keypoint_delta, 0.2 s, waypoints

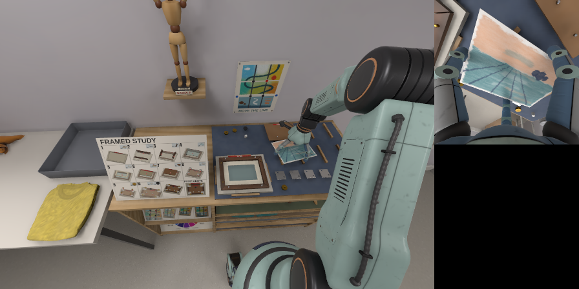R 360 645 461, -1 100 -1, 97 1 26, 142, tips 0 -77 148, 70 39 146, -70 40 147. Base. Camera 737, 0 80 61, 100 0 0

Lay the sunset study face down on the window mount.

R467498481563499428437501572t500504501i488496503m511496504 B500500500
